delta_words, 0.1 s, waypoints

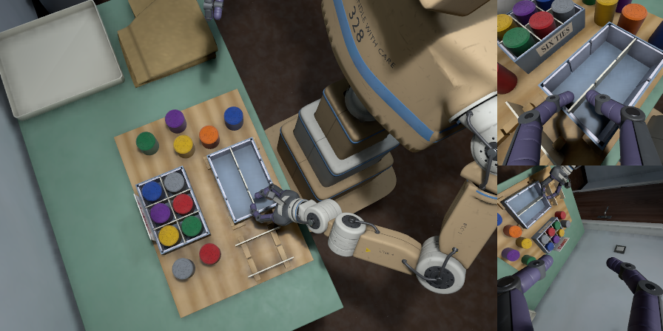R -71 818 508, -12 53 -84, -12 -85 -52, 71, tips 0 -44 146, 0 43 147. L 21 1216 186, -63 73 26, 39 1 92, 14, tips 0 16 146, 0 -16 146. Base. Camera 1315, 0 97 23, 100 0 0

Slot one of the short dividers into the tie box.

R right 0 tipaway 0 open 1t500500500i500500500 L right 12 near 20 ccw 13 open 1i500500500 B500499499
